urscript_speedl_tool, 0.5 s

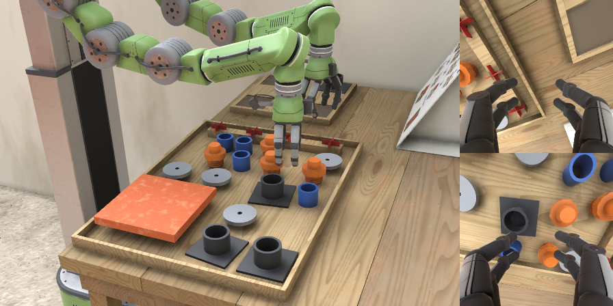R 108 613 1180, 0 100 0, 17 0 99, 61, tips 18 -39 146, 18 38 147, -18 38 147, -18 -38 147. L 219 613 1444, 0 100 0, 77 0 64, 61, tips 19 38 146, 18 -39 147, -18 -39 146, -18 38 146. Base. Camera 1515, -2 46 89, 100 5 0

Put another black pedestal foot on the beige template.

speedl(in_tool([-0.008, 0.039, -0.001, 0.00, 0.00, -0.06]), a=5) # right
rq_move(131) # right
set_thumb([0.000, 0.000, 0.000]) # right
set_index([0.000, 0.000, 0.000]) # right
set_middle([0.000, 0.000, 0.000]) # right
set_ring([0.000, 0.000, 0.000]) # right
speedl(in_tool([-0.011, -0.038, 0.000, 0.01, 0.00, 0.10]), a=5) # left
rq_move(132) # left
set_thumb([0.000, 0.000, 0.000]) # left
set_index([0.000, 0.000, 0.000]) # left
set_middle([0.000, 0.000, 0.000]) # left
set_ring([0.000, 0.000, 0.000]) # left
set_base([0.000, 0.000, 0.000])
